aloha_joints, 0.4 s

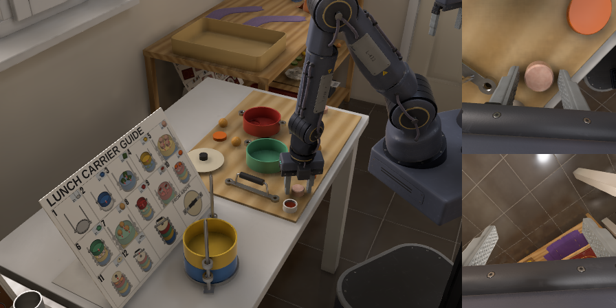R joints -12 9 -20 102 -18 67 0, 403 -306 278, 0 0 -100, 0 100 0, 110. L joints 55 23 -11 134 30 6 60, 193 418 27, 11 -5 -99, -41 -91 0, 50. Torso joints 505. Base. Camera -680 1099 918, 72 -39 -58, -48 -88 -1
[0.968, 0.410, -0.193, 2.331, 0.532, 0.102, 1.049, 0.45, -0.211, 0.165, -0.341, 1.786, -0.317, 1.175, -0.005, 1.00, 0.505, 0.000, 0.000, 0.000]

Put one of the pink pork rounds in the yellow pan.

[0.927, 0.387, -0.237, 2.334, 0.523, 0.128, 1.063, 0.28, -0.210, 0.165, -0.341, 1.786, -0.317, 1.174, -0.006, 1.00, 0.505, 0.000, 0.000, 0.000]
